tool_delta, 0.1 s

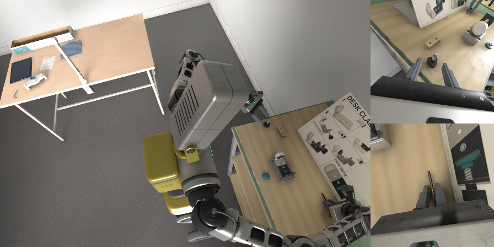R 500 1075 197, -10 90 42, 97 0 23, 16. L 297 1052 626, 61 59 -53, -66 0 -76, 50. Base. Camera 1106, -10 86 51, 99 11 0

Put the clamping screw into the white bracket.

R500500500500500500500 L498501512 B500500500
